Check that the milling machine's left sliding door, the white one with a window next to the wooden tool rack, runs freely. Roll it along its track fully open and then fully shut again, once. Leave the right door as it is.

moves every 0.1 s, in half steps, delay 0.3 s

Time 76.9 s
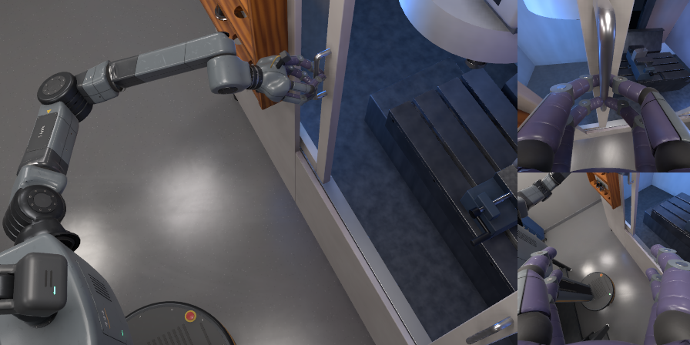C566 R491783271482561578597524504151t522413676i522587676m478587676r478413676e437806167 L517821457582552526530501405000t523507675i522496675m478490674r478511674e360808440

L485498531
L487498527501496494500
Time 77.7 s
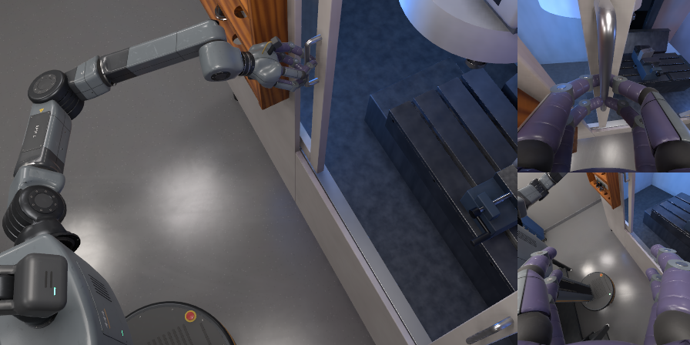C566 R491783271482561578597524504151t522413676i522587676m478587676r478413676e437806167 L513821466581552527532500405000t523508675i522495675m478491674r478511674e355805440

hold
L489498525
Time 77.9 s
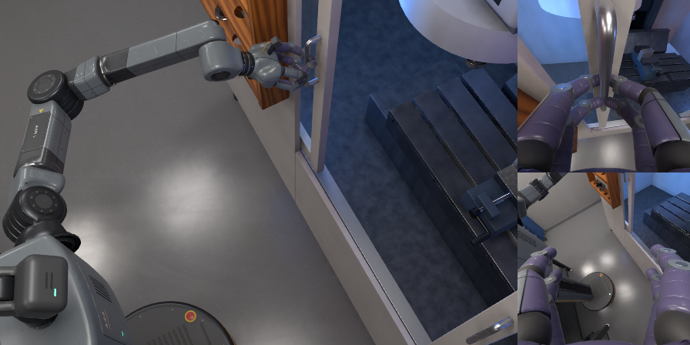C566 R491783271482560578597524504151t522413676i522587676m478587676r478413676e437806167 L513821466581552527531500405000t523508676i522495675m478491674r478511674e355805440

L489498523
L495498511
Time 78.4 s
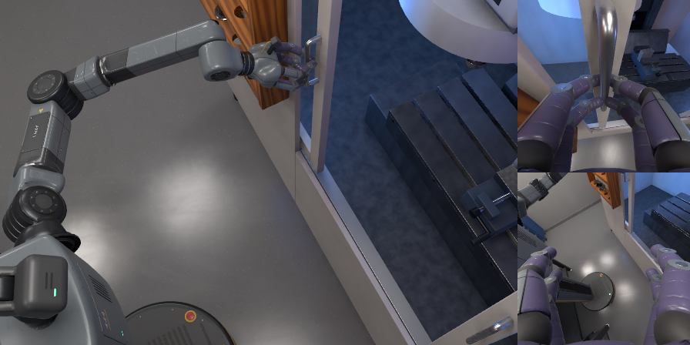C566 R491783271482560578597524504151t522413676i522587676m478587676r478413676e437806167 L513821466581552527531500405000t523508676i522495675m478491674r478511674e354805440

L538498423499504496500t499478487
L551498393498508494500
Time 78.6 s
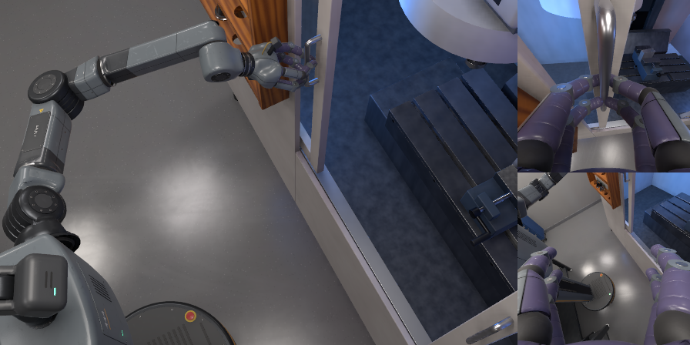C566 R491783272482561577597524504151t522413676i522587676m478587676r478413676e437806167 L513821466581552528532500405000t523508675i522495675m478491674r478511674e355805440

L563496372500510493500i500533479
L567498364500510493500
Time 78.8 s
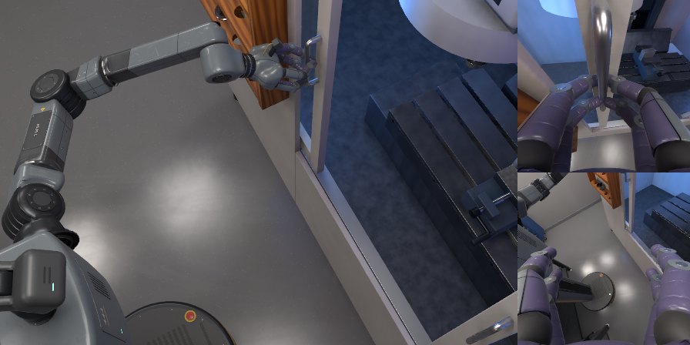C566 R490782273482561577597524504151t522413676i522587676m478587676r478413676e437806167 L514821465580552529533501406000t523504674i522494675m478488674r478508673e357806440

L565498368500510493500
L560498379501510492500
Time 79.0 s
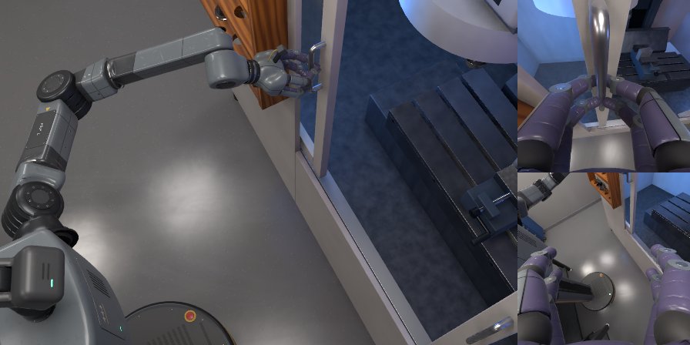C566 R490782274482561577597524504151t522413676i522587676m478587676r478413676e437807167 L516821460580553528532501405000t523503674i522494675m478486674r478507673e361808439

L554498391501508492500
L549498397500508493500
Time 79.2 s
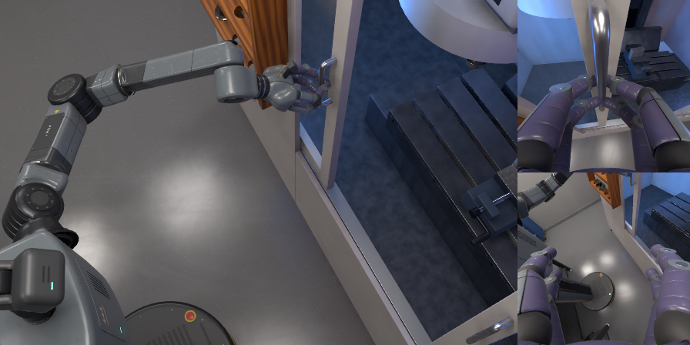C566 R490782272483561577597524503151t522413676i522587676m478587676r478413676e437807167 L524821444581553525529501404000t523503674i522494675m478487674r478507673e368811439

L552498395498508491500
L554498388500510490500
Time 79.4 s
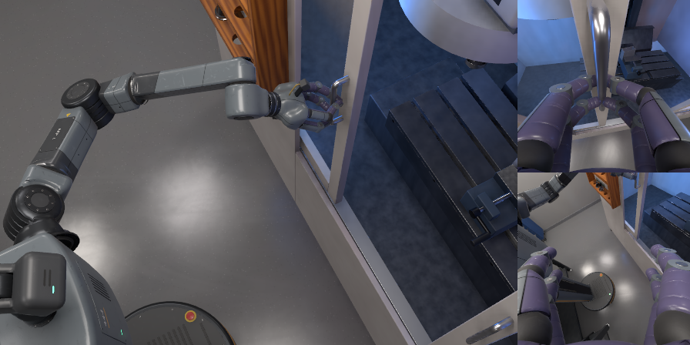C566 R491783271482561577597524503151t522413676i522587676m478587676r478413676e436807167 L530821431582553523526501404000t523503674i522494675m478487674r478508673e375813437

L558498380501510492500
L559498377500510493500
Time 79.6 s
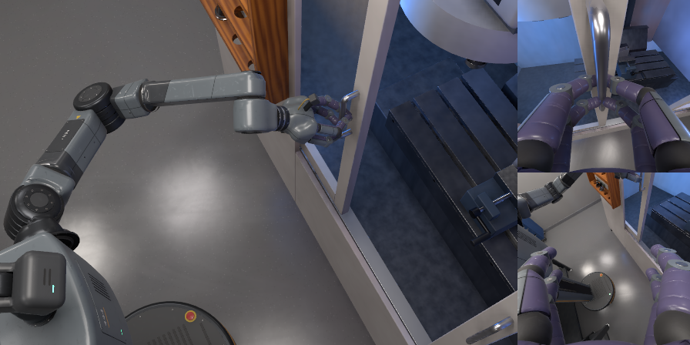C566 R491783272482561577597524504151t522413676i522587676m478587676r478413676e437806167 L534821424582553522525501403000t523503674i522494675m478487674r478508673e382815435

R506502491 L558498380498512491500
L554498388500510490500
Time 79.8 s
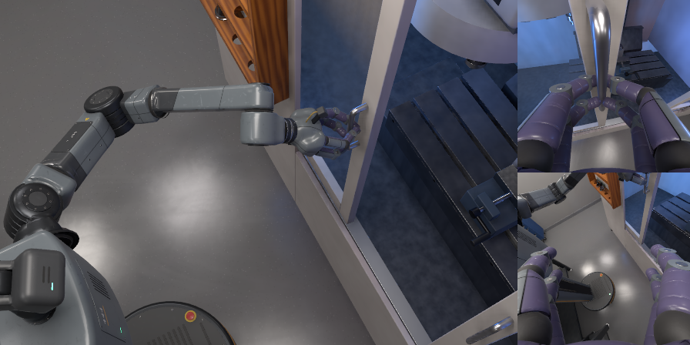C566 R490782273482561577597524504151t522413676i522587676m478587676r478413676e437806167 L539821413583553520523501403000t523503674i522494675m478487674r478507673e389817432

L548498403500508490500
L540498416498508491500
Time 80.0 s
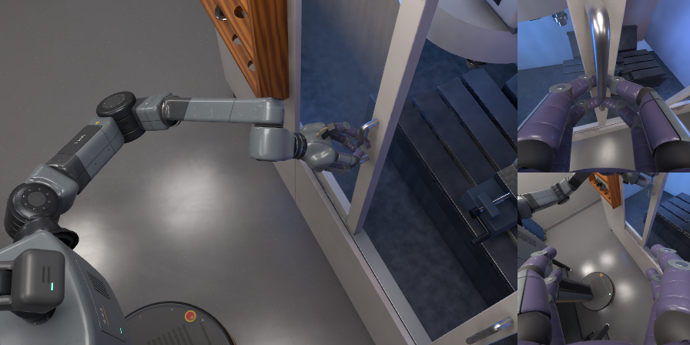C566 R490782273482561577597524504151t522413676i522587676m478587676r478413676e437806167 L545821402583553518521501402000t523503674i522494675m478487674r478508673e397818429

L532498432498508491500e530514470
R500500497 L526498444e524514475
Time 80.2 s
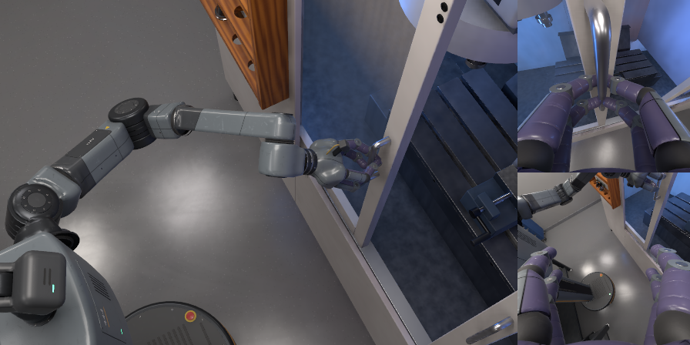C566 R491782272482561577597524504151t522413676i522587676m478587676r478413676e437806167 L550821390583553516518501402000t523503674i522495675m478487673r478508673e404818424

L520498456500506490500i500531480m500533483e515508484
R500500497 L517498465e507510490
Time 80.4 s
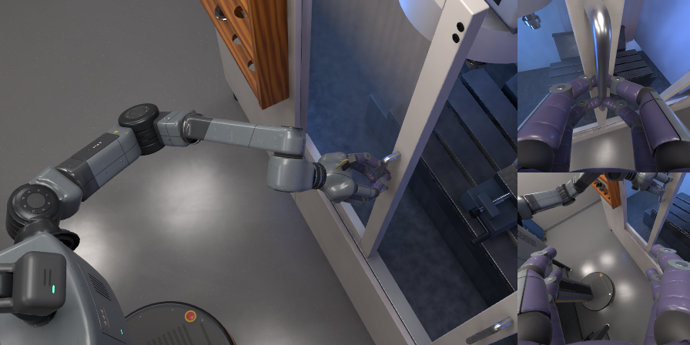C566 R491783272482561577597524504151t522413676i522587676m478587676r478413676e437806167 L554821382583553515517501401000t523503674i522495675m478487673r478508673e410818421

L513498473
L511498477
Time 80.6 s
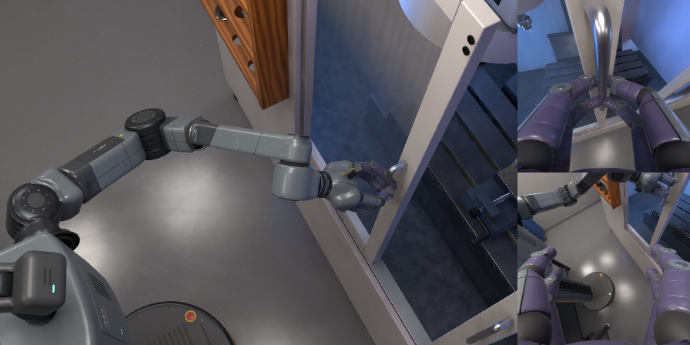C566 R491783272482561577597524504151t522413676i522587676m478587676r478413676e437806167 L557821377583553514516501401000t523503674i522495674m478487673r478508673e414819418

L510498480
L509498481
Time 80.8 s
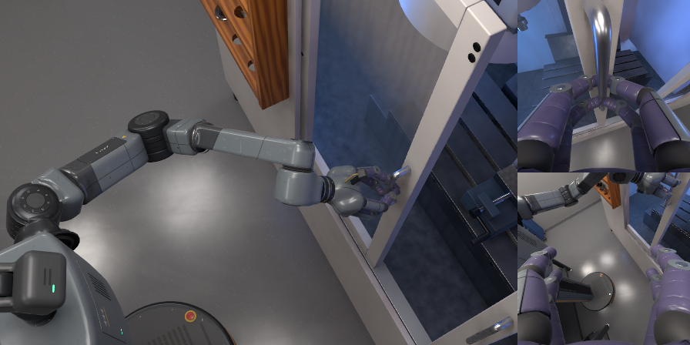C566 R491782272482561577597524504151t522413676i522587676m478587676r478413676e437806167 L558821374584553513515501401000t523503674i522495674m478487673r478508673e415819416

L507498482
L507498482
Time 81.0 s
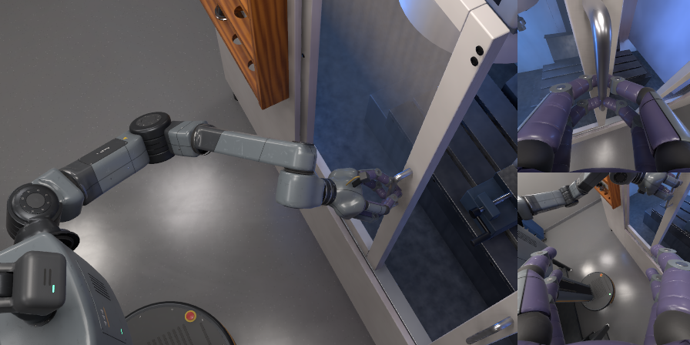C566 R491782272482561577597524504151t522413676i522587676m478587676r478413676e437807167 L559821373584553513515501401000t523503674i522495674m478487673r478508673e416819415

L508498484
L508498484
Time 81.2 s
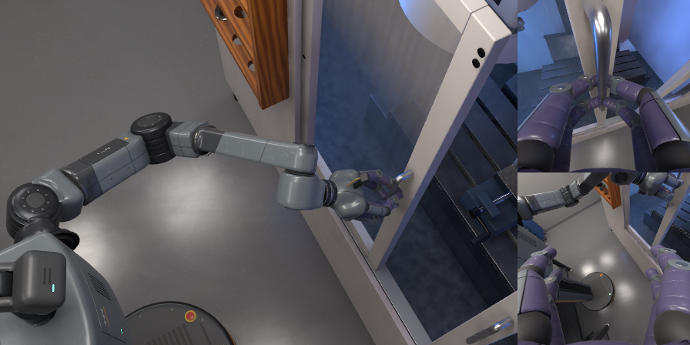C566 R491782272482561577597524504151t522413676i522587676m478587676r478413676e437807167 L559821372584553513515501401000t523503674i522495674m478487673r478508673e417819415

L507498485
L507498485
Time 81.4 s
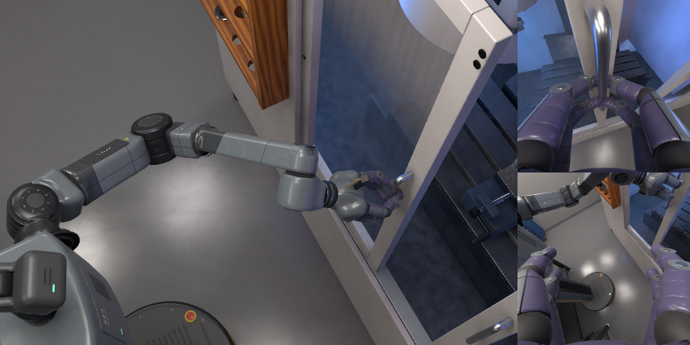C566 R491782272482561577597524504151t522413676i522587676m478587676r478413676e437807167 L559821371584553513515501401000t523503674i522495674m478487673r478508673e417819415

L507498482
L509498481
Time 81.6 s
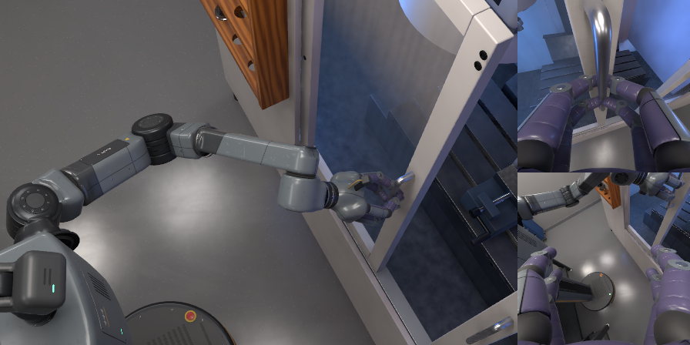C566 R491782272482561577597524504151t522413676i522587676m478587676r478413676e437807167 L560821371584553513515501401000t523503674i522495674m478487673r478508673e418819414

hold
hold
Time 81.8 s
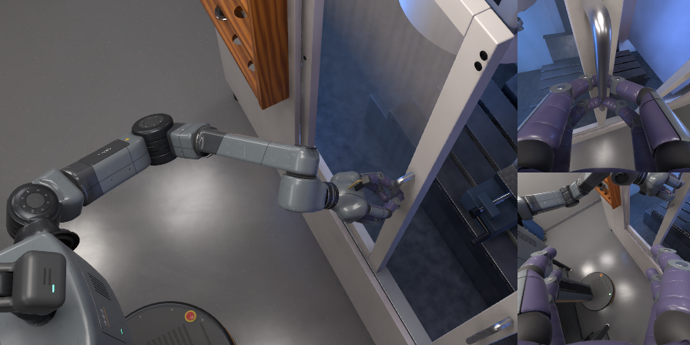C566 R491782272482561577597524504151t522413676i522587676m478587676r478413676e437807167 L560821371584553513515501401000t523503674i522495674m478487673r478508673e418819414

hold
L508498484t500490494i500517491m500518493r500484492
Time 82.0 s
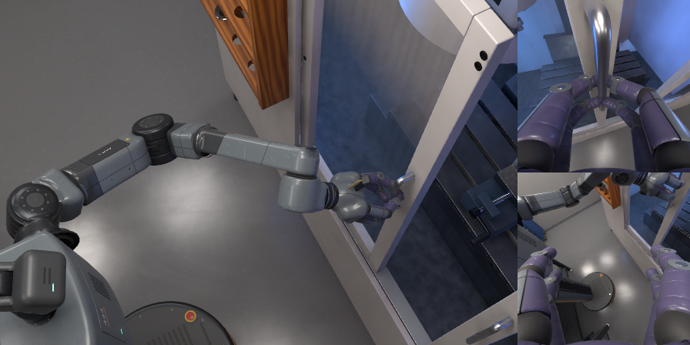C566 R490782272482561577597524504151t522413676i522587676m478587676r478413676e437807167 L560821371584553513515501401000t523503674i522495674m478487673r478508673e418819414

L507498485t500501500i500501500m500501500r500499500
L505498489t500502500i500499500m500499500r500501500
L504498492t500503500i500499499m500498500r500503500
L503498498t500503499i500499498m500497500r500505500
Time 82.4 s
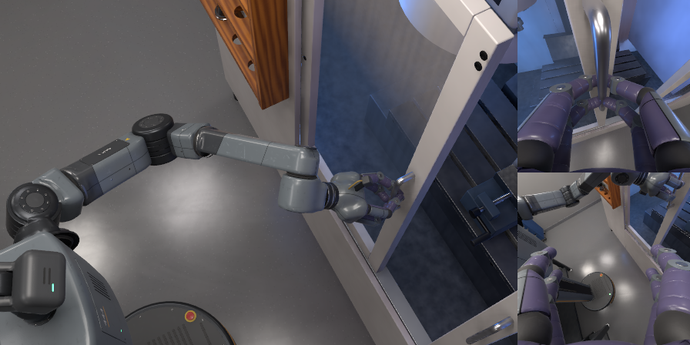C566 R490782272482561577597524504151t522413676i522587676m478587676r478413676e437807167 L560821371584553513515501401000t523503674i522495675m478487673r478508673e418819414

L503498500t500511501i500492499m500492502r500510501
L501498502t499520502i500481499m500481502r500518502
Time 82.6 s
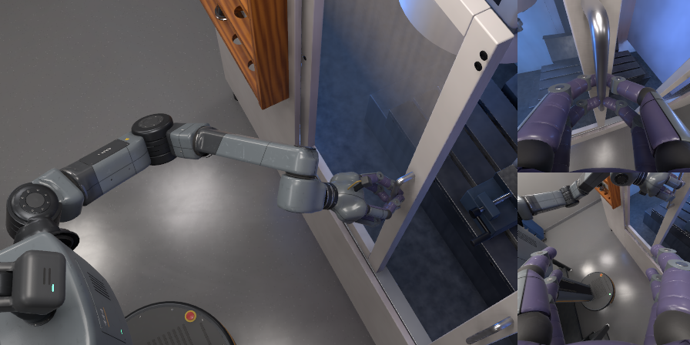C566 R490782272482561577597524504151t522413676i522587676m478587676r478413676e437807167 L560821370584553513515501401000t523504674i522492676m478486673r478508673e417819414

L498500504t499526502i500471499m500469501r500525502
L494498505t499527501i500472501m500469501r500529502
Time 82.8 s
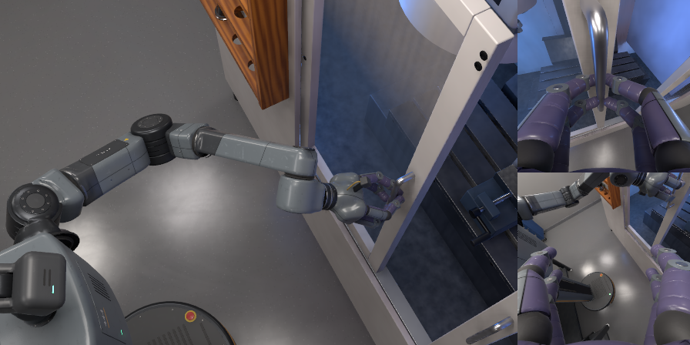C566 R491782272482561577597524504151t522413676i522587676m478587676r478413676e437807167 L560821370585551512514500401000t523507674i522489676m478483673r478510673e417819415

L491496504t500521500i500480501m500481501
L486492501m500495500r500511500
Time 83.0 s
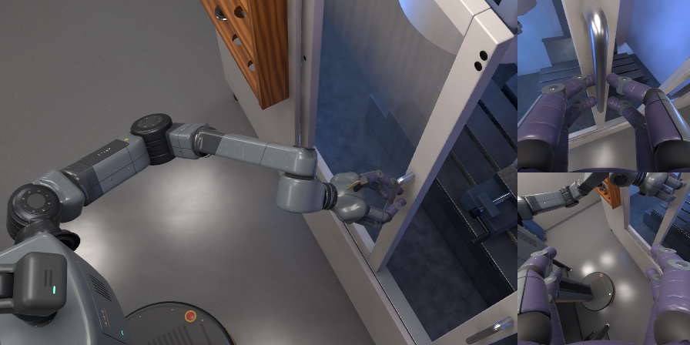C566 R491783272482561577597524504151t522413676i522587676m478587676r478413676e437806167 L560820370586551512513500401008t523513674i522486675m478479674r478515674e416820415

L480488497m500503500
L467480492m500505500
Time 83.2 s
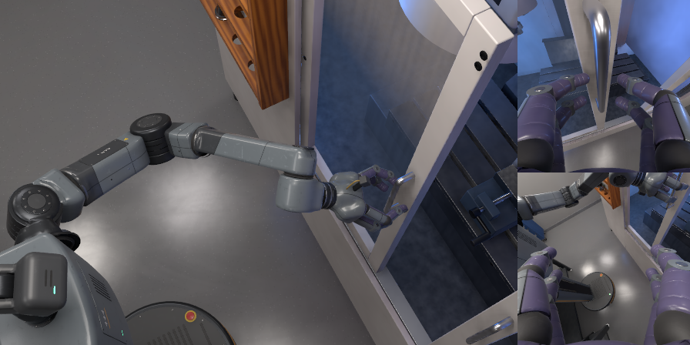C566 R491783272482561577597524504151t522413676i522587676m478587676r478413676e437806167 L560820371586550512513500401053t522535676i522463675m478455676r478536676e416820416

L450472492
L434462491
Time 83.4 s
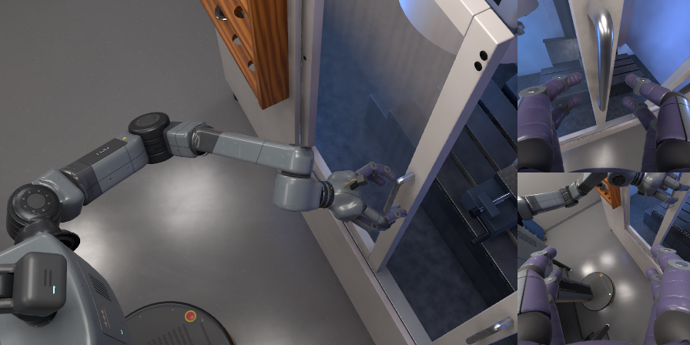C566 R491783272482561577597524504151t522413676i522587676m478587676r478413676e437806167 L559820371586550512513500401070t522544676i522455676m478448676r478545676e415820416

L424456491
L418452490
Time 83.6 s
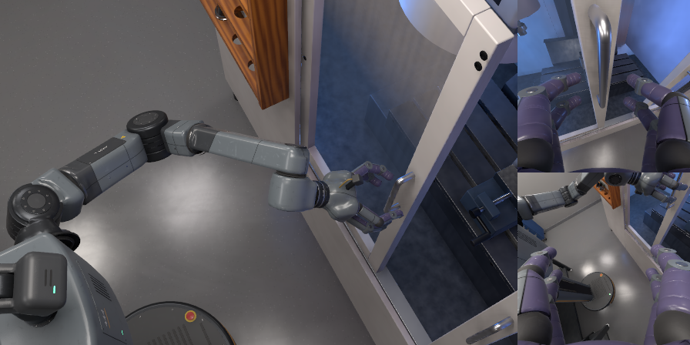C566 R491783272482561577597524504151t522413676i522587676m478587676r478413676e437807167 L555818370586550512513500401074t522547676i522453676m478451676r478547676e413819418

L420454489e473490520
L433462490e479492515
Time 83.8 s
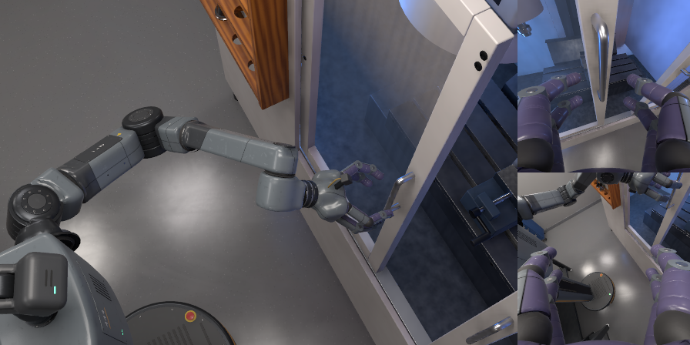C566 R491783272482561577597524504151t522413676i522587676m478587676r478413676e437807167 L548813369586549512513500401074t522547676i522453676m478452676r478547676e410819421

L450470492e485490513
L465478496e492492509
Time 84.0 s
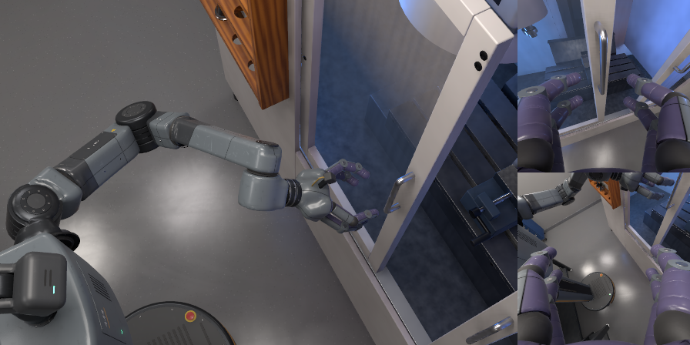C566 R491783272482561577597524504151t522413676i522587676m478587676r478413676e437807167 L539808368586549511513500401074t522547676i522453676m478452676r478547676e406817424

L478486497
L490494500
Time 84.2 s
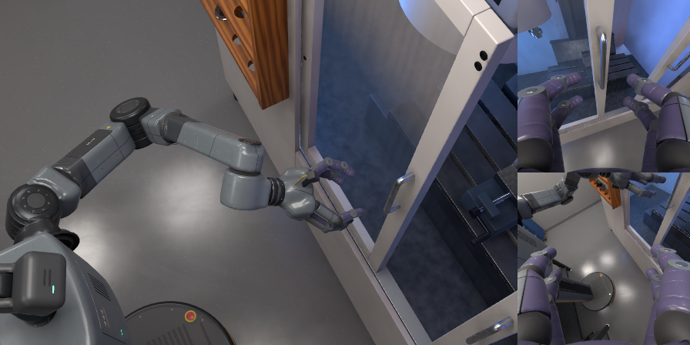C566 R491783272482561577597524504151t522413676i522587676m478587676r478413676e437806167 L531804367586549511513500401074t522547676i522453676m478452676r478547676e404816426

hold
hold
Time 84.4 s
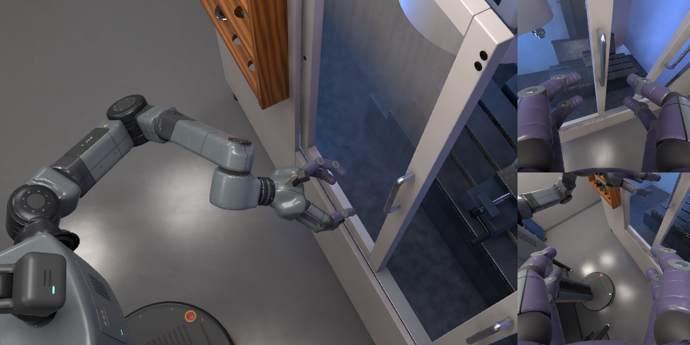C566 R491783272482561577597524504151t522413676i522587676m478587676r478413676e437807167 L526801366586549511513500401074t522547676i522453676m478452676r478547676e402816427

hold
hold
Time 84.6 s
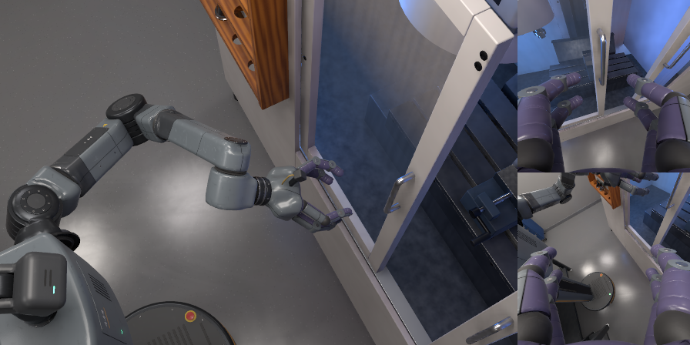C566 R491783272482561577597524504151t522413676i522587676m478587676r478413676e437807167 L525800366586550511513500401074t522547676i522453676m478452676r478547676e402815427

hold
hold
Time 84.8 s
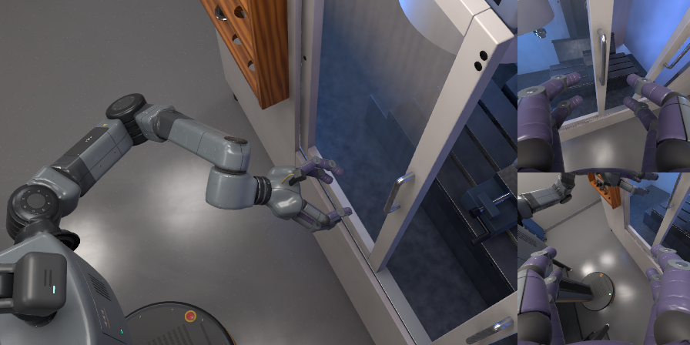C566 R491783272482561577597524504151t522413676i522587676m478587676r478413676e437807167 L525800366586550512513500401074t522547676i522453676m478452676r478547676e402815427

hold
hold
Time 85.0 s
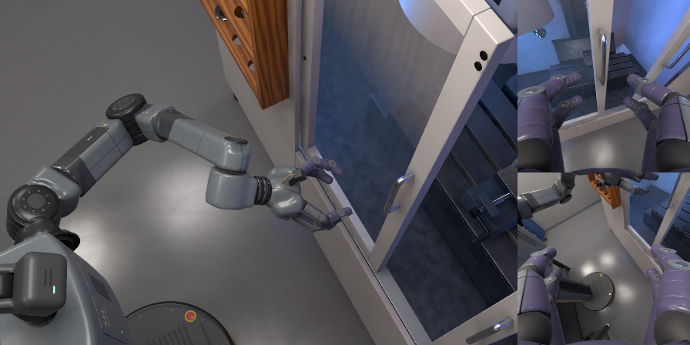C566 R491783272482561577597524504151t522413676i522587676m478587676r478413676e437807167 L525800366586550512513500401074t522547676i522453676m478452676r478547676e402815427

hold
hold
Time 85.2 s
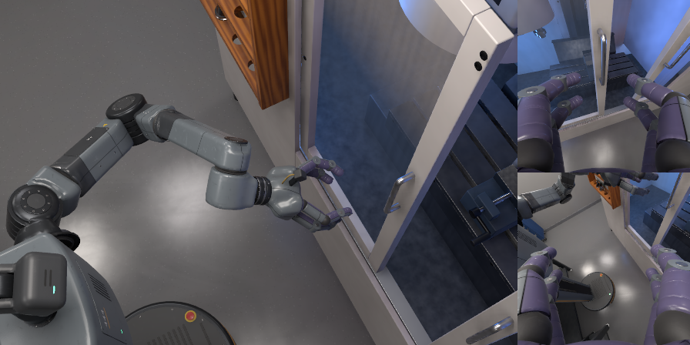C566 R491783272482561577597524504151t522413676i522587676m478587676r478413676e437807167 L525800366586550512513500401074t522547676i522453676m478452676r478547676e402815427

hold
